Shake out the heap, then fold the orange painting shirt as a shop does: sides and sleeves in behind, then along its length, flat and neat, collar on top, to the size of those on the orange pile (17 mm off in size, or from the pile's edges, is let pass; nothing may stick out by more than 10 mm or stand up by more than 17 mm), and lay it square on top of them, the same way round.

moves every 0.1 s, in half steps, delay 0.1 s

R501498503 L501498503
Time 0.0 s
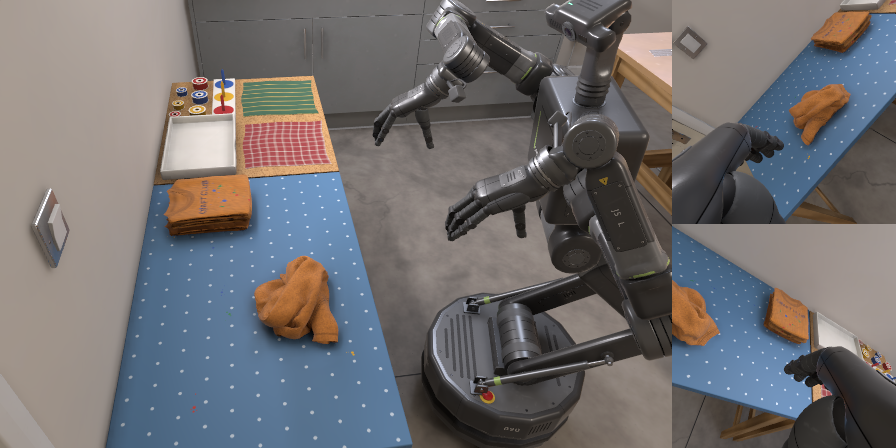C541 R541657502500600500401500512096t515488623i521606624m504606625r487607622l472604602e574617578 L567646416500600500599500488096t515512623i521394624m504394625r487393622l472396602e627654374

B502503502
B507510507
B514520514
B521530521
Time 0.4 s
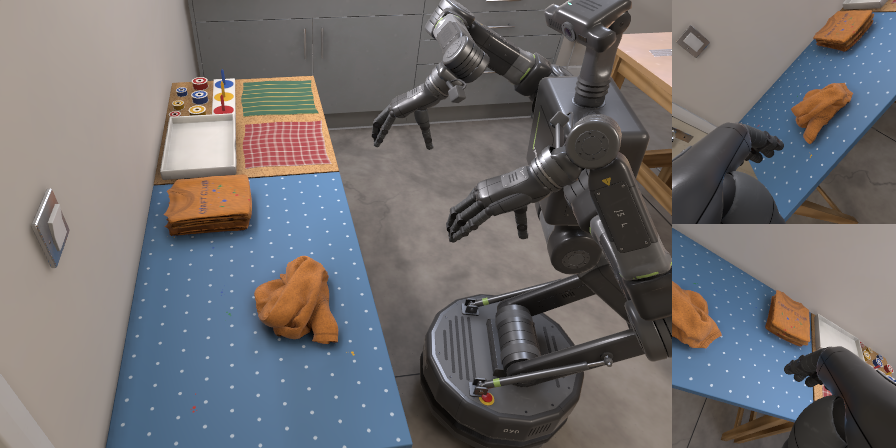C541 R540657498500600500401500510096t515488623i521606624m504606625r487607622l472604602e572617576 L567645413500600500599500490096t515512623i521394624m504394625r487393622l472396602e627654372

B527539526
B531547531
B534551534
B536553536
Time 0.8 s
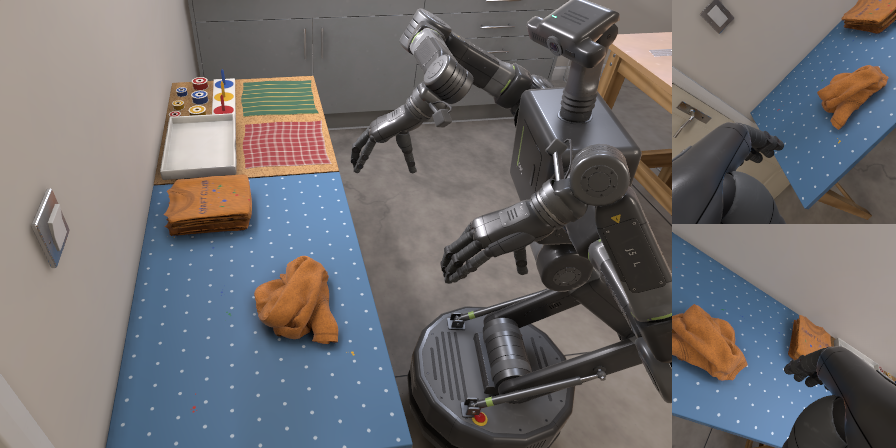C541 R527658472500600500400500502096t515488623i521606624m504606625r487607622l472604602e555617554 L561646389500600500600500498096t515512623i521394624m504394625r487393622l472396602e625654356

B536554537
B534552535
B532548533
B529543529
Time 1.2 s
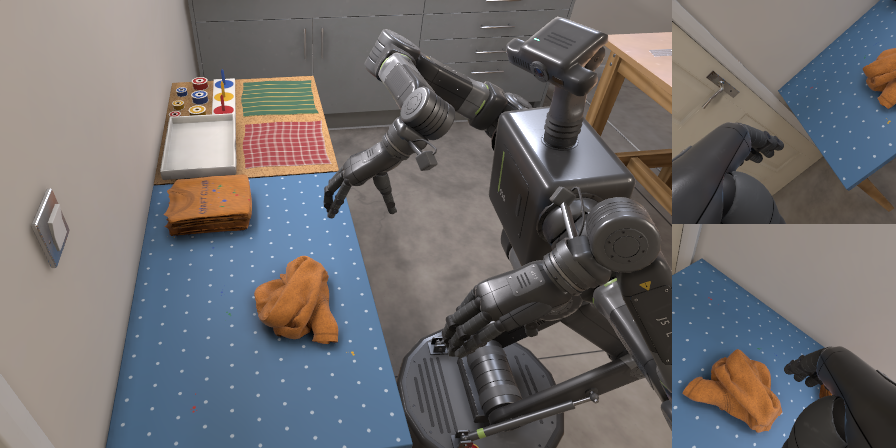C541 R515658441500600500400500493096t515488623i521606624m504606625r487607622l472604602e533617523 L557646362500600500600500507096t515512623i521394624m504394625r487393622l472396602e624654333

B524535524
B518526518
B511516511
hold
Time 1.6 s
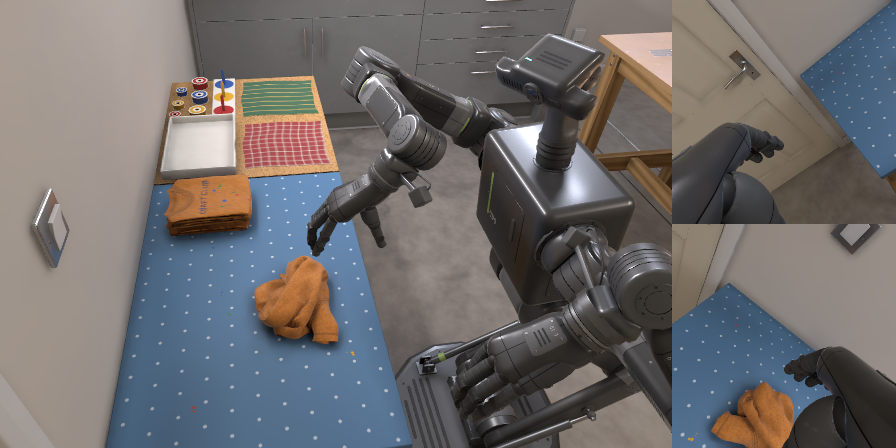C541 R508658415500600501401501485096t515488623i521606624m504606625r487607622l472604602e520617500 L556646340500600500599500515096t515512623i521394624m504394625r487393622l472396602e625654317

hold
hold
hold
hold
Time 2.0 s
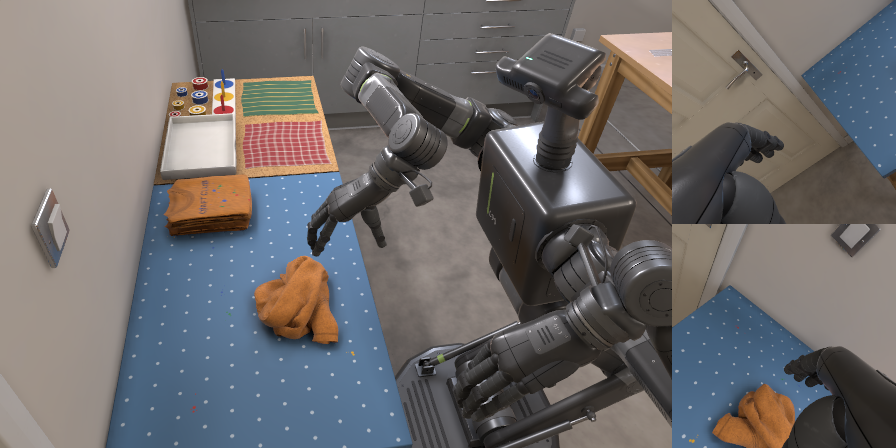C541 R509657416500600500401500485096t515488623i521606624m504606625r487607622l472604602e519617498 L557645340500600500599500515096t515512623i521394624m504394625r487393622l472396602e625654315

hold
hold
hold
hold
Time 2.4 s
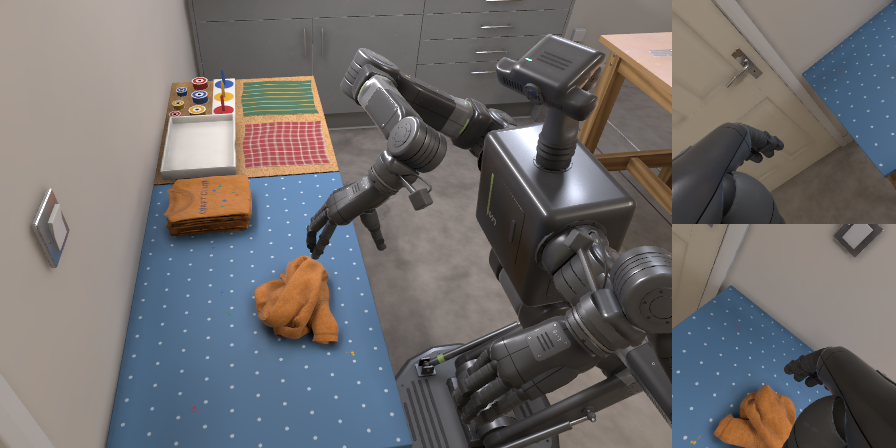C541 R508658415500600500401500484096t515488623i521606624m504606625r487607622l472604602e519617497 L556646339500600500599500516096t515512623i521394624m504394625r487393622l472396602e626654315

L501498503
R503502499499500497500
R507506499497502492500
R511508500494502489500e498502504
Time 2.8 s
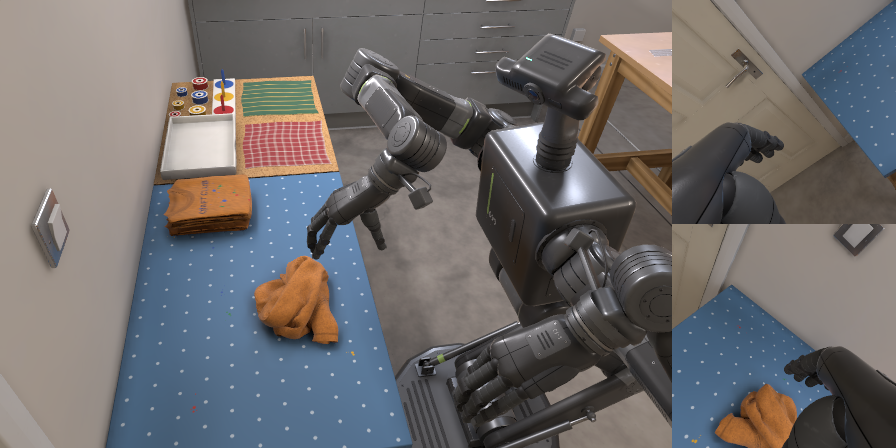C541 R509658415502600500401502485096t515488623i521606624m504606625r487607622l472604602e519617497 L556646339500600500599500516096t515512623i521394624m504394625r487393622l472396602e626654315

R514512502490502483500e498502510
R522514501488504477500e495508511
R526516501486506472500e494510513
R532516497484508467500e495508515
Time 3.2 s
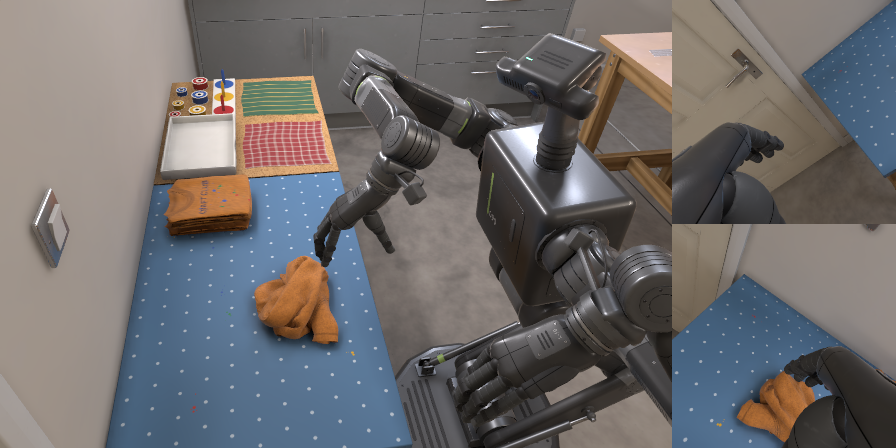C541 R513661414516599493402515487096t515488623i521606624m504606625r487607622l472604602e518618499 L556646339500600500599500516096t515512623i521394624m504394625r487393622l472396602e626654315

R537514497483510464500e494510517
R539512496481512459500e494512519
R544506495479516453500e492516523
R548500495478520446500e491520525
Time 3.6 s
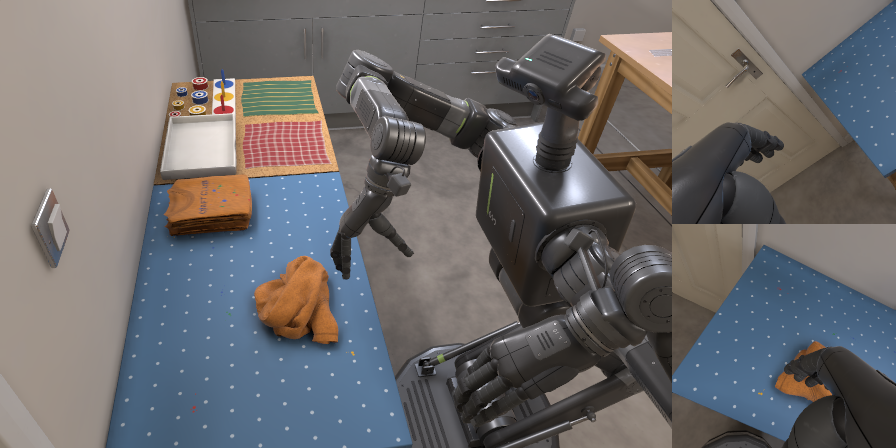C541 R522664412541588478409540491096t515488623i521606624m504606625r487607622l472604602e517621503 L556646339500600500599500516096t515512623i521394624m504394625r487393622l472396602e626654315

R552492492478522442500e492520527
R550482492476526437500e493520534
R545470492477528433500e493522534
R541460492478532427500e494524532
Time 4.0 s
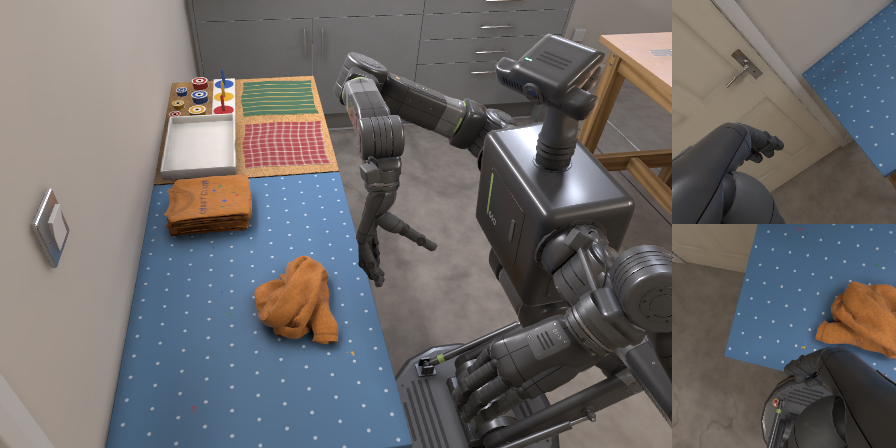C541 R534660409568558456433575496096t515488623i521606624m504606625r487607622l472604602e515625510 L556646339500600500599500516096t515512623i521394624m504394625r487393622l472396602e626654315

R533448491480536421500e496524538
R521438492480540417500e495528541
R504430495484542414500e497528540
R487426499486542408500e498532539
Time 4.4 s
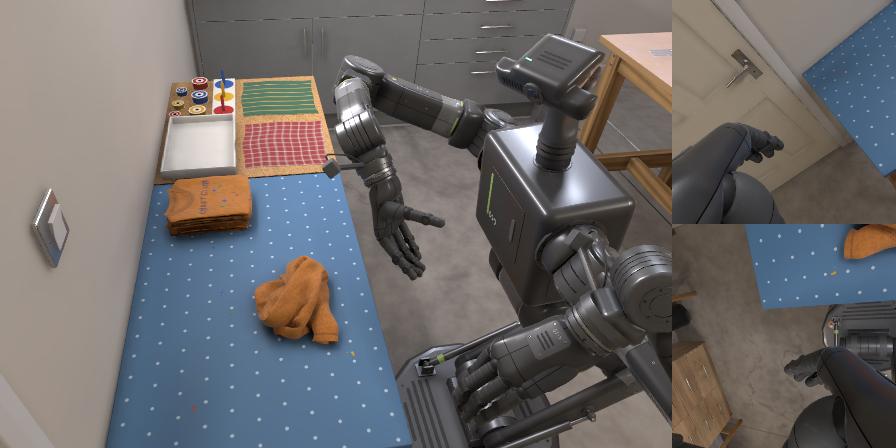C541 R540647406572508431484599495096t515488623i521606624m504606625r487607622l472604602e514630518 L556646339500600500599500516096t515512623i521394624m504394625r487393622l472396602e626654315

R469422501489544403500e500536544
R451424507490544399500e503532543
R431430513494544396500e506532546
R412442520495544393500e507534547
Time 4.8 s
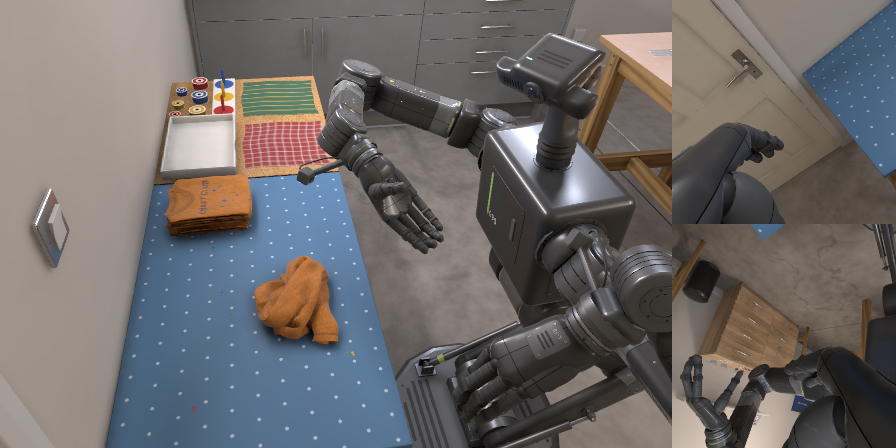C541 R531630406534463414550585484096t515488623i521606624m504606625r487607622l472604602e515636527 L556646339500600500599500516096t515512623i521394624m504394625r487393622l472396602e626654315

R397456529497542389500e510532546
R387476537498540387500e511536544
R378492546498540387500e515532546
R372512557499542385500e519530550
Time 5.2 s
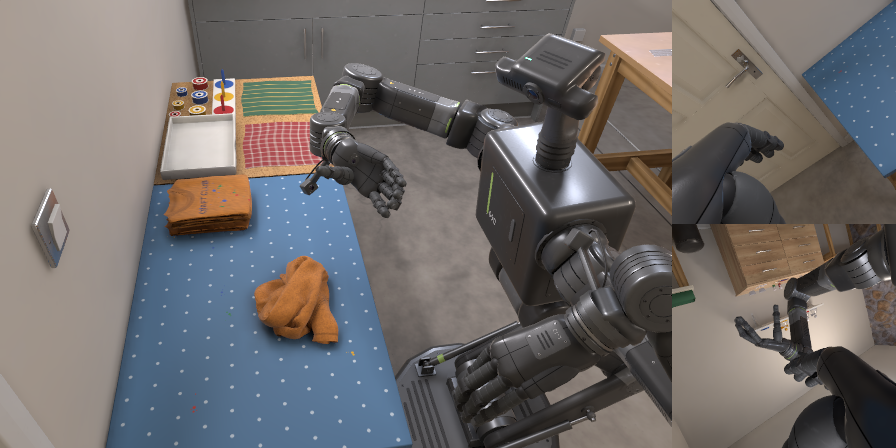C541 R506622411472461412589525461096t515488623i521606624m504606625r487607622l472604602e516642537 L556646339500600500599500516096t515512623i521394624m504394625r487393622l472396602e626654315

R370530571499544384500e523528552
R370550589498548383500e529526557
R377564609498552387500
R396570624500552397500
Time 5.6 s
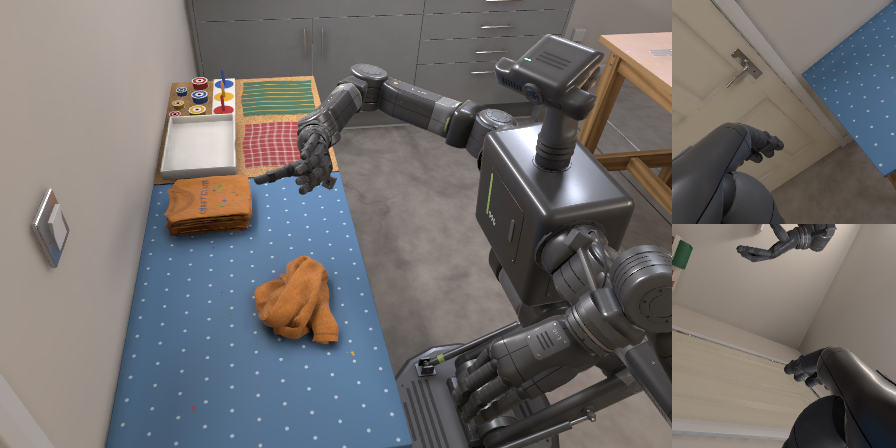C541 R476632427429506430561456434096t515488623i521606624m504606625r487607622l472604602e521648548 L556646339500600500599500516096t515512623i521394624m504394625r487393622l472396602e626654315

R418570634501554409500
R442562639503554420500
R462558639503550429500
R481550636504548438500e550500549
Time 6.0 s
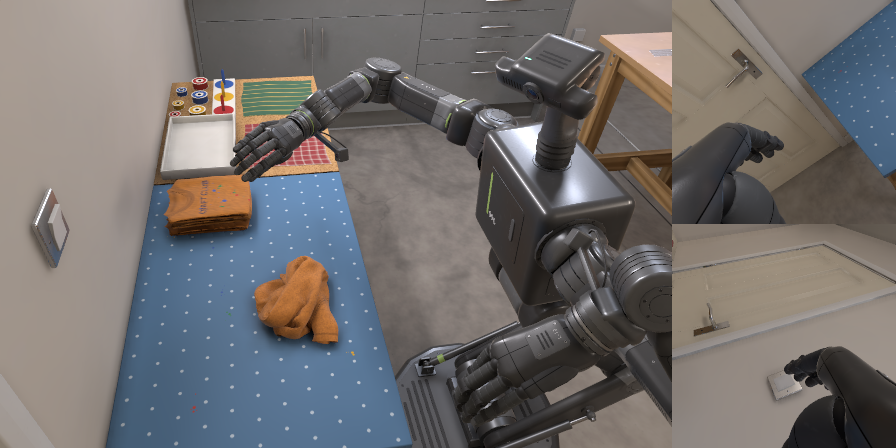C541 R460648456428556459496437422096t515488623i521606624m504606625r487607622l472604602e531649561 L556646339500600500599500516096t515512623i521394624m504394625r487393622l472396602e626654315

R495548634506546443500e548506544
R510542625505544450500
R522538617503540453500
R532534611504538456500
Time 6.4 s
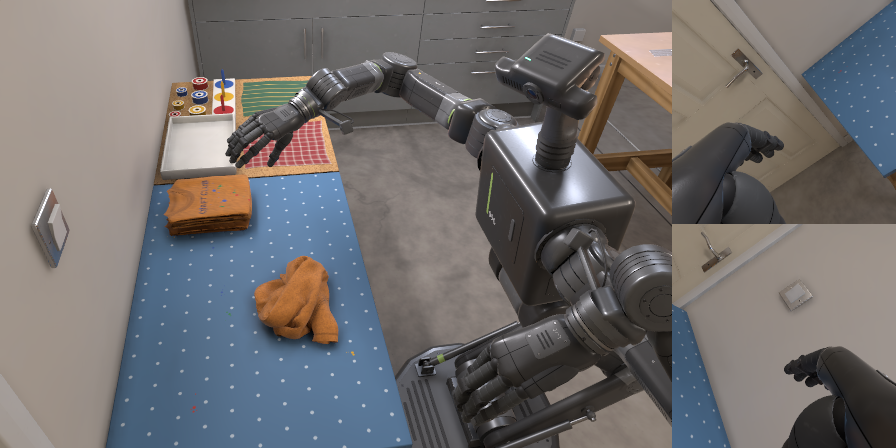C541 R461659484446582482448451430096t515488623i521606624m504606625r487607622l472604602e542650571 L556646339500600500599500516096t515512623i521394624m504394625r487393622l472396602e626654315

R539532603504536458500
R542528591502532461500
R545524581503528464500
R545522571504526467500
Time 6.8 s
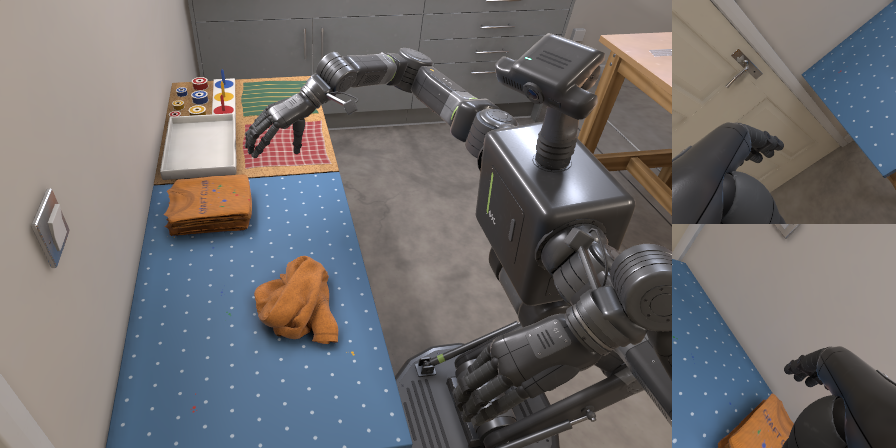C541 R470667506470595494420472446096t515488623i521606624m504606625r487607622l472604602e552650578 L557646340500600500599500516096t515512623i521394624m504394625r487393622l472396602e626654315

R545518562502524470500
R541514551502520475500
R538510543501516478500
R532508536501514483500
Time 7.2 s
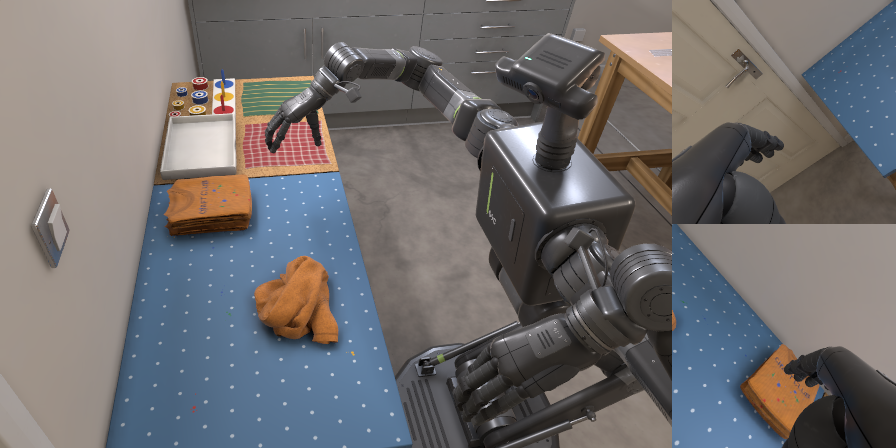C541 R480671518490599499409490460096t515488623i521606624m504606625r487607622l472604602e559650581 L557646340500600500599500516096t515512623i521394624m504394625r487393622l472396602e626654315

R525506528502512486500
R520504520500508489500
R512502512501504494500
hold
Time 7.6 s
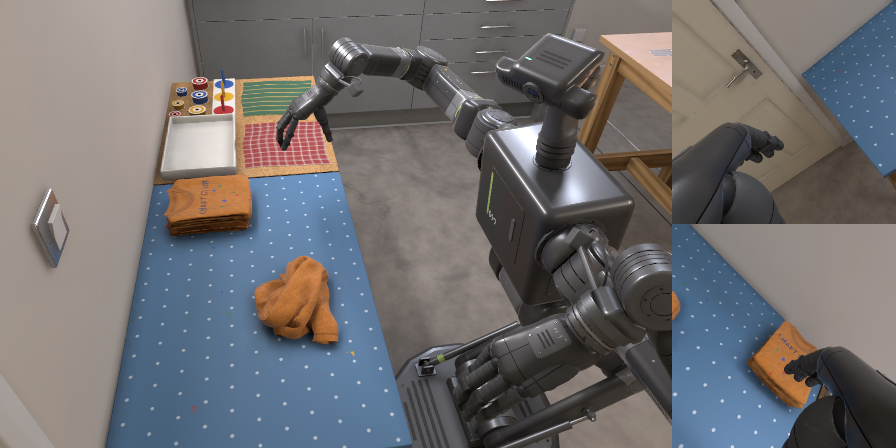C541 R486672524499600500406499467096t515488623i521606624m504606625r487607622l472604602e563651583 L557646340500600500599500516096t515512623i521394624m504394625r487393622l472396602e626654315

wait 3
R500500500
hold
L499500497500498500500
L500502496503496499500
L500504496504496500500
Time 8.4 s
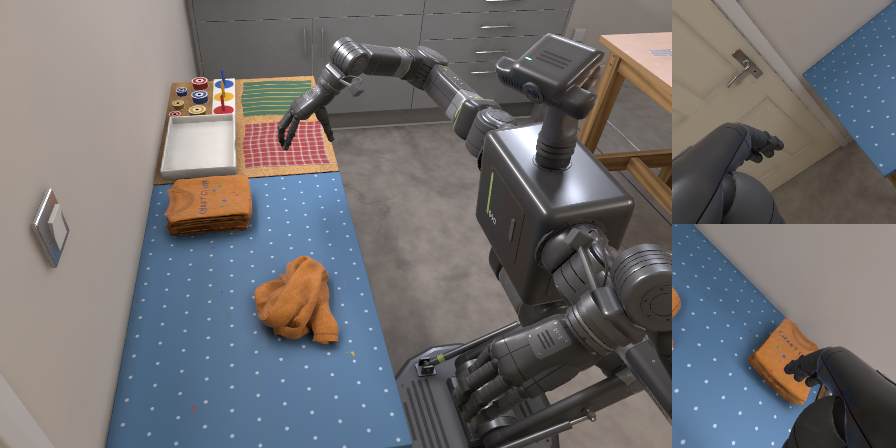C541 R486673524500600500406500467096t515488623i521606624m504606625r487607622l472604602e563651583 L557646339500600500599500516096t515512623i521394624m504394625r487393622l472396602e626654315

L499506493504494500500
L500508491504492500500
L500510489504492500500e507510499
L500514489507490499500e506514501
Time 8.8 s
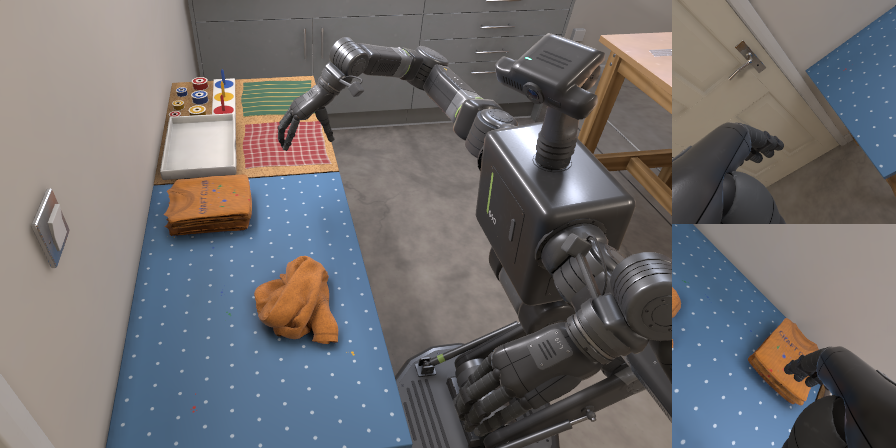C541 R486673524500600500406500467096t515488623i521606624m504606625r487607622l472604602e563651583 L557647338500600503598499520096t515512623i521394624m504394625r487393622l472396602e628655316

L499516488509490500500
L498518486509488500500
L498520486511486500500
L498522486513486499500
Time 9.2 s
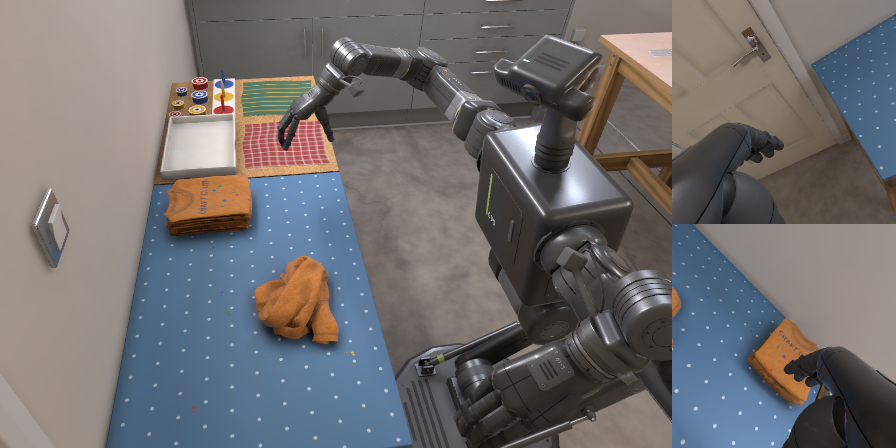C541 R486672524500600500406500467096t515488623i521606624m504606625r487607622l472604602e563651583 L557651335500599510596497529096t515512623i521394624m504394625r487393622l472396602e630658316

L498526486513486499500
L495530487513486499500
L491534490515486500500
L489536491518486499500
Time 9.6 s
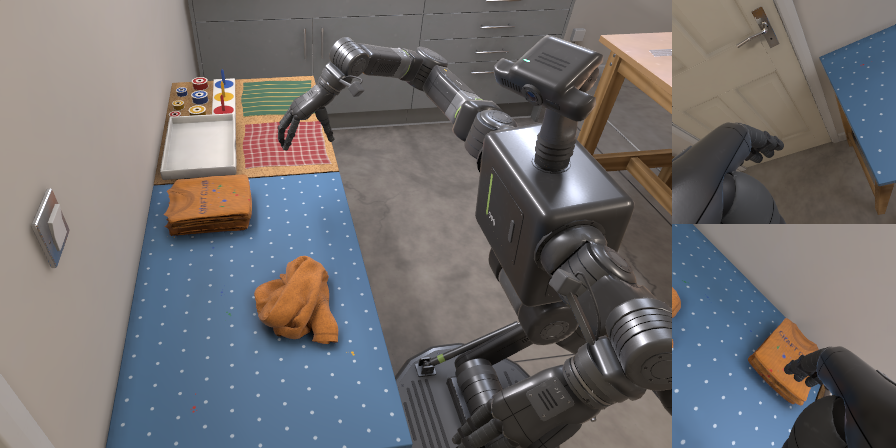C541 R486672524500600500406500467096t515488623i521606624m504606625r487607622l472604602e563651583 L556658333499598520592493538096t515512623i521394624m504394625r487393622l472396602e635661318

L485538493518486499500e496540505
L483540499520488500500e444588499
L477542503520488500500e445588502
L467554509523490497500e452580505
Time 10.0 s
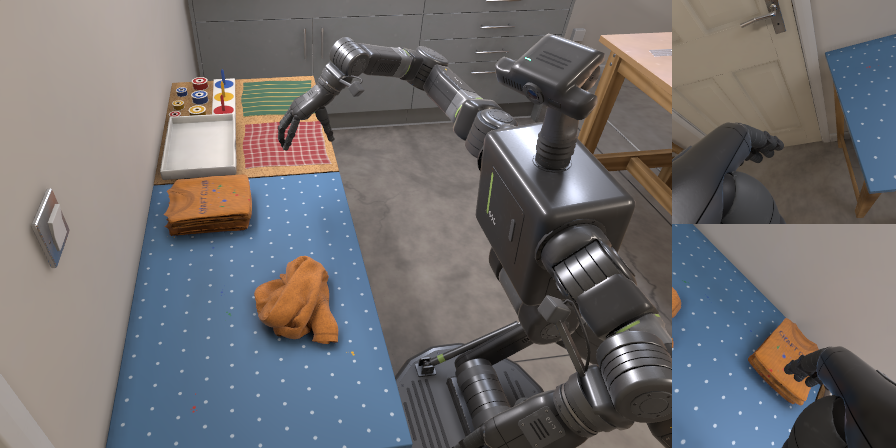C541 R486672524499600500406500467096t515488623i521606624m504606625r487607622l472604602e563651583 L554664332496595532588488545096t515512623i521394624m504394625r487393622l472396602e634668319

L460558517525490498500e459568508
L460548521522492499500e469552510
L461544529521496498500e469546510
L456542535522498499500e462546511
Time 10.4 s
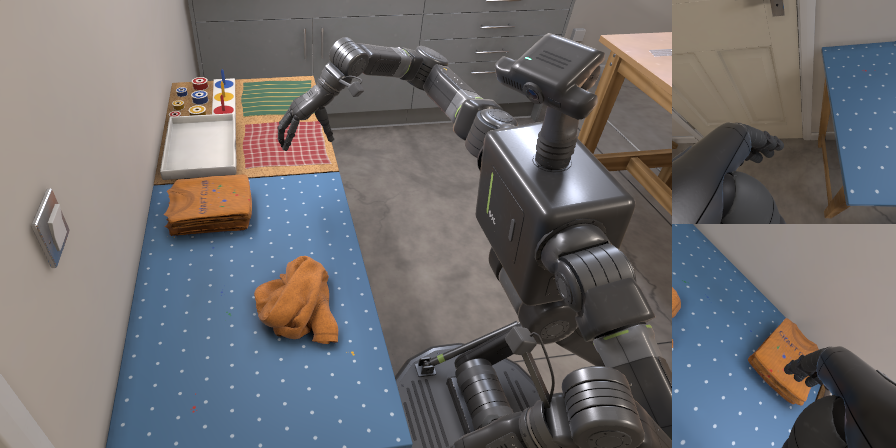C541 R486672524500600500406500467096t515488623i521606624m504606625r487607622l472604602e563651583 L546675336495588548585479548096t515512623i521394624m504394625r487393622l472396602e626682320

L450540543521498498500e453546512
L446536552519500497500e446542513
L444532561519504497500e442538516
L441526568518506499500e437534518
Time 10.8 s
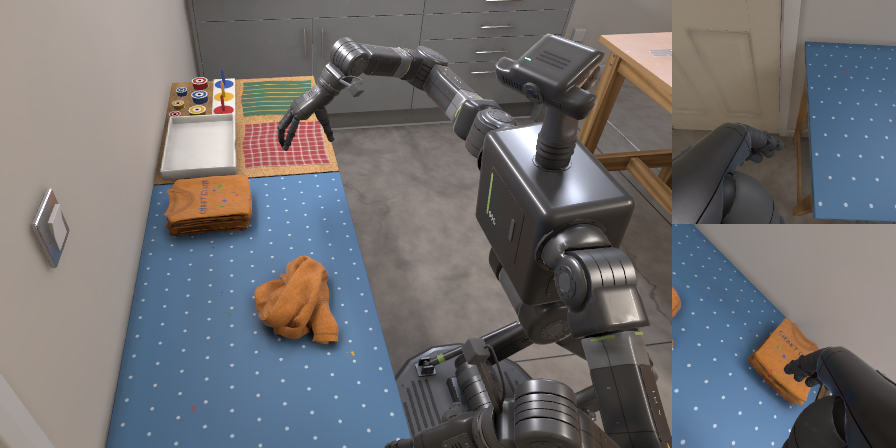C541 R486673524500600500406500467096t515488623i521606624m504606625r487607622l472604602e563651583 L535684346497580560585470544096t515512623i521394624m504394625r487393622l472396602e616691323

L441520574513508499500e431528517
L443514584512510499500e426522518
L444508591510512498500e424516519
L447502595507512499500e421508520
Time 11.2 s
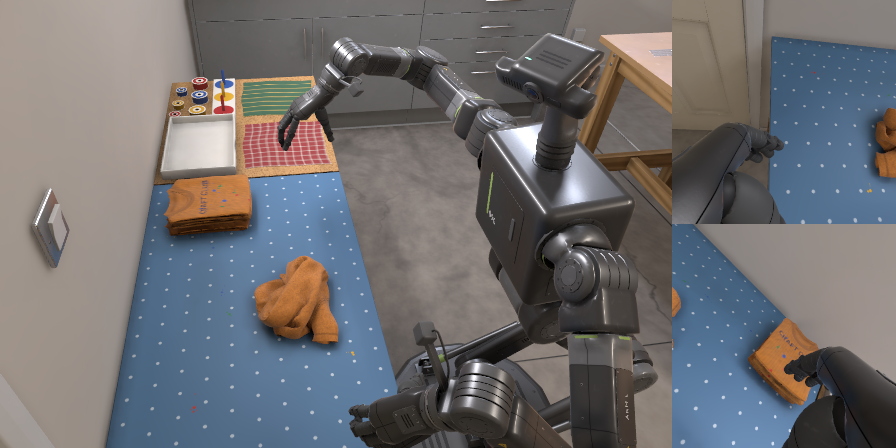C541 R486673524500600500406500467096t515488623i521606624m504606625r487607622l472604602e563651583 L523688363502573568587465535096t515512623i521394624m504394625r487393622l472396602e602697326

L451498599503514499500e420502521
L457496601500514500500e420494521
L463492602497516501500e422486522
L469490600495516502500e421480524
